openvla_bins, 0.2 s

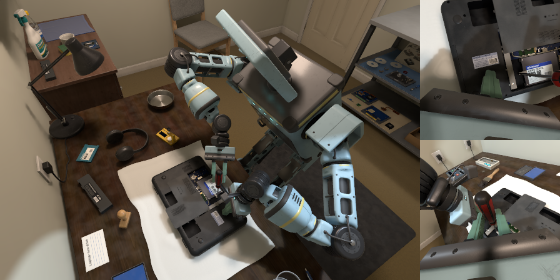R 32 146 891, -6 98 -21, -100 -5 4, 26. L 60 272 919, -45 62 64, -13 -76 64, 0. Base. Camera 923, 2 -66 -75

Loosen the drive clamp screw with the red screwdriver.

128 128 128 128 112 110 1 128 128 128 128 128 128 0 128 128 128
